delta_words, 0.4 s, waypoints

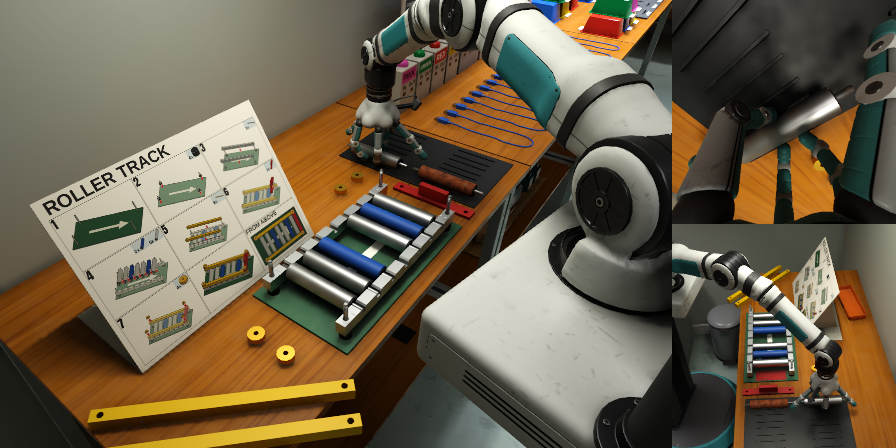R 95 641 1079, 0 100 0, -60 0 -80, 39, tips 0 -28 147, 112 -37 129, 16 22 146, -16 23 146, -109 -35 133. Base. Camera 662, -1 63 78, 100 1 0

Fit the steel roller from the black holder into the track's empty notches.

R right 0 cw 1 close 10t500501500i500500501m497495500r504495500l496499496 B500501500
